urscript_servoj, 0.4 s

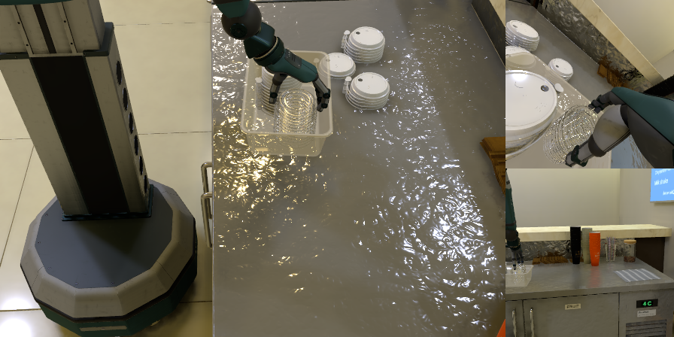R joints -80 67 99 -22 0, 146 560 107, 0 0 -100, 18 98 0, 87, tips 15 -4 125, 21 98 126, 4 98 125. Torso joints 866. Camera 1030 424 925, -65 3 -76, 5 100 0
servoj([-1.3914, 1.1653, 1.7196, -0.3908, 0.0030])
rq_move(23)
set_thumb([0.015, -0.004, 0.125])
set_index([0.021, 0.098, 0.126])
set_middle([0.004, 0.098, 0.125])
set_torso([0.866])

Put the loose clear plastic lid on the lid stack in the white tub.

servoj([-1.3912, 1.1938, 1.6974, -0.3969, 0.0028])
rq_move(22)
set_thumb([0.015, -0.005, 0.125])
set_index([0.021, 0.099, 0.126])
set_middle([0.004, 0.099, 0.125])
